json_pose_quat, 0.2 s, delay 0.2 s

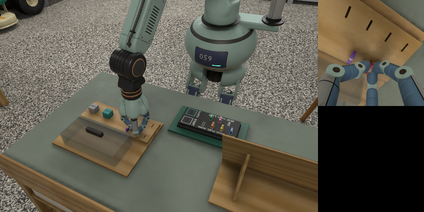R 553 -103 785, 1 0 -100, 1 100 0, 0, tips 0 -9 144, 4 6 143, -5 6 143. Base. Camera 1005 219 1354, -68 -35 -65, -43 90 -4
{"arm": {"position": [0.553, -0.103, 0.785], "rotation": [0.006, 0.007, 1.000, -0.001], "gripper": 0.000, "thumb": [0.000, -0.009, 0.144], "index": [0.004, 0.006, 0.143], "middle": [-0.005, 0.006, 0.143]}, "base": [0.000, 0.000, 0.000]}

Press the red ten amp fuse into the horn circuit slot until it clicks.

{"arm": {"position": [0.553, -0.103, 0.787], "gripper": 0.053, "thumb": [0.000, 0.028, 0.111], "index": [-0.034, -0.019, 0.092], "middle": [0.032, -0.019, 0.094]}}
